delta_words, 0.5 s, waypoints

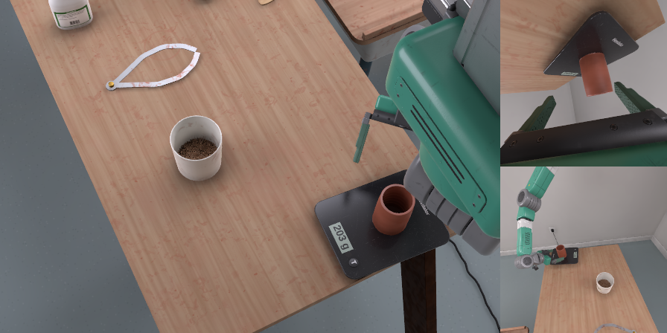R 255 1243 646, -27 54 -80, 95 0 -32, 110. Camera 1352, 0 89 46, 100 0 0

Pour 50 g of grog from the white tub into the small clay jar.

R left 98 away 40 tipnear 2 cw 20 tipleft 2
